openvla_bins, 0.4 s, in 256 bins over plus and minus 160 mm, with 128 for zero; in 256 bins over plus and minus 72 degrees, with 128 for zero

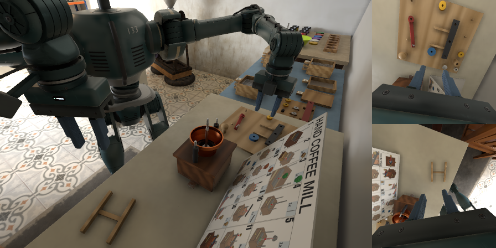R -177 33 351, 1 79 62, -100 -5 8, 40. L 265 -47 623, 1 78 62, 78 39 -50, 42. Base. Camera 512, -2 -79 -62

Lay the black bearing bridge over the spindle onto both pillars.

128 128 128 128 128 128 92 182 147 168 127 130 129 97 128 128 128
